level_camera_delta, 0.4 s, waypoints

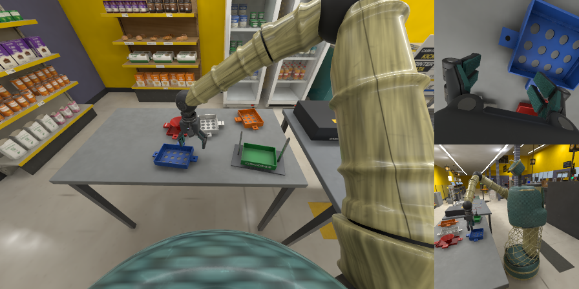R -119 510 517, -1 100 0, -99 -1 14, 100. Base. Head -1 45. Camera 567, 0 71 71, 100 0 0

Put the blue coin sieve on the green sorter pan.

R424501541500501499500 B500500500 E501500
